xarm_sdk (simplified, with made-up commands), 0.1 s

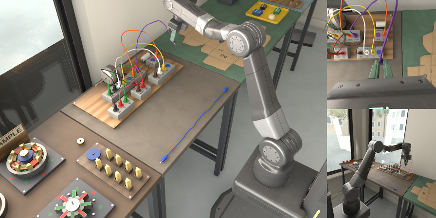R 699 -196 1034, 29 0 -96, 5 -100 2, 11. Base. Camera -49 845 1839, 44 -55 -71, -80 -60 -3
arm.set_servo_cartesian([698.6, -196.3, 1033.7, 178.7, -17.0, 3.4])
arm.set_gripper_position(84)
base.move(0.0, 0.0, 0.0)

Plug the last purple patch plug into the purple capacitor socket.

arm.set_servo_cartesian([730.4, -188.9, 1037.8, 178.9, -26.9, 2.4])
arm.set_gripper_position(0)
